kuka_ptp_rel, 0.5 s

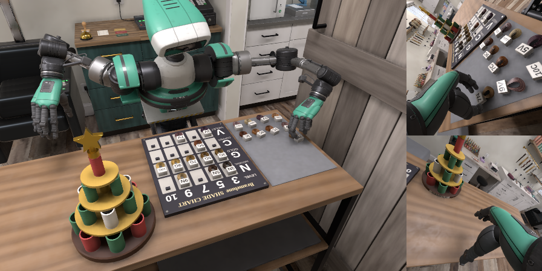R joints 79 131 -32 129 106 -73 35, 367 -436 1024, 1 -1 -100, 92 -38 1, 96, tips 15 -12 123, 21 106 124, 4 106 125, -13 107 122, -28 104 102. L joints 120 81 -91 96 123 -77 -70, 525 353 897, 18 3 -98, -17 99 0, 35, tips 15 -22 124, 24 -72 125, 6 -71 126, -10 -40 66, -21 -39 60. Torso joints 116. Base. Camera 1183 -271 1503, -75 28 -60, 35 94 0

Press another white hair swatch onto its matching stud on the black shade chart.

L: PTP_REL {A1 -1.22, A2 0.26, A3 -0.37, A4 0.25, A5 -0.12, A6 1.29, A7 -0.87}
L: GRIP(10.8)
L: SET_thumb({thumb_x 0.1, thumb_y -4.6, thumb_z 0.0})
L: SET_index({index_x -0.5, index_y 3.6, index_z 0.0})
L: SET_middle({middle_x -0.3, middle_y 4.3, middle_z 0.0})
